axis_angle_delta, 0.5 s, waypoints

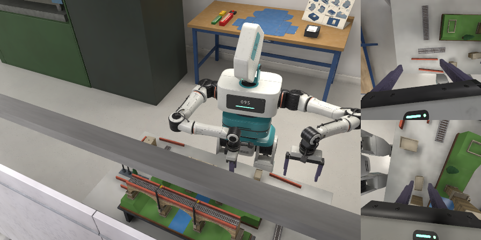R 370 -10 104, 1 1 -100, 100 -1 1, 49. L 420 320 222, 0 0 -100, 0 -100 0, 128. Base. Camera 1511 195 1444, -70 -30 -64, -33 94 -8

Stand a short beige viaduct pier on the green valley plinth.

right position: -0.7 -1.5 -3.2; rotation: -0.50 0.51 0.70 1.1
left position: 0.0 0.0 0.0
base: 0.0 0.0 0.0
